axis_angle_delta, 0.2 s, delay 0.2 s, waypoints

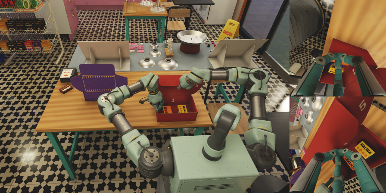R 594 -27 219, 62 10 -78, -77 -13 -63, 0, tips 0 -5 147, 6 5 147, -5 5 147. L 510 127 99, 0 -21 -98, 65 74 -16, 0, tips 0 7 146, 3 -3 146, -8 -2 147. Base. Camera -339 274 985, 74 -5 -67, -6 -100 1

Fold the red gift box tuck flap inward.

right position: -1.6 0.0 3.0; rotation: 0.16 -0.99 0.00 0.7; gripper: 0.9; thumb: 0.0 1.5 -0.9; index: -1.8 -1.1 -1.3; middle: 1.9 -1.2 -1.4
left position: 0.3 0.1 1.0; rotation: 0.53 0.21 -0.82 0.6; gripper: 1.7; thumb: 0.0 -1.7 -1.0; index: -2.2 1.4 -1.6; middle: 2.4 1.2 -1.7
base: 0.0 0.0 0.0
